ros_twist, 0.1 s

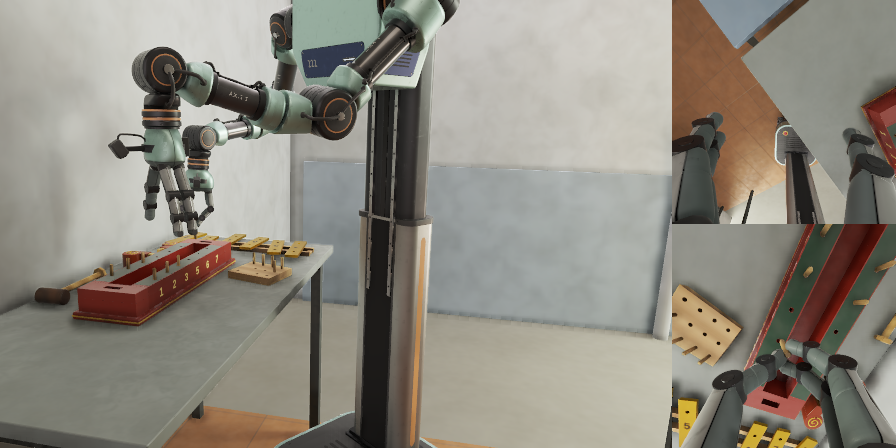R 308 -373 931, 9 2 -100, 91 -40 8, 0, tips 0 -5 145, 12 10 147, -12 2 144. L 600 154 1055, 0 0 -100, 0 -100 0, 126, tips 0 75 145, 12 -74 147, -12 -74 147. Base. Camera 923 969 1222, -63 -75 -20, -77 64 2

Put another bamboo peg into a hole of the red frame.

right_twist: {linear: {x: 0.194, y: -0.112, z: -0.012}, angular: {x: -0.04, y: -0.01, z: -0.08}}
right_gripper: {position: 0.000}
right_thumb: {thumb_x: 0.000, thumb_y: 0.000, thumb_z: 0.000}
right_index: {index_x: 0.000, index_y: 0.000, index_z: 0.000}
right_middle: {middle_x: 0.000, middle_y: 0.000, middle_z: 0.000}
left_twist: {linear: {x: 0.000, y: 0.000, z: 0.000}, angular: {x: 0.00, y: 0.00, z: 0.00}}
left_gripper: {position: 0.126}
left_thumb: {thumb_x: 0.000, thumb_y: 0.000, thumb_z: 0.000}
left_index: {index_x: 0.000, index_y: 0.000, index_z: 0.000}
left_middle: {middle_x: 0.000, middle_y: 0.000, middle_z: 0.000}
cmd_vel: {linear: {x: 0.000, y: 0.000}, angular: {z: 0.00}}
